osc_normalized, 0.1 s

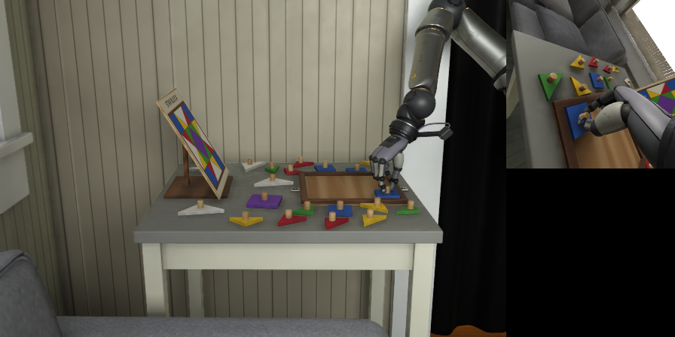R 384 58 31, 0 0 -100, 71 70 0, 3, tips 13 27 104, 13 48 105, 6 38 53, -9 36 48. Base. Camera 342 1275 406, 27 -93 -27, -96 -27 -2

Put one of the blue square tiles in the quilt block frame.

[0.001, -0.002, -0.003, 0.000, 0.000, 0.000, 1.00, 0.000, 0.000, 0.000, 0.000, 0.000, 0.000, 0.000, 0.000, 0.000, 0.000, 0.000, 0.000, 0.000, 0.000, 0.000]
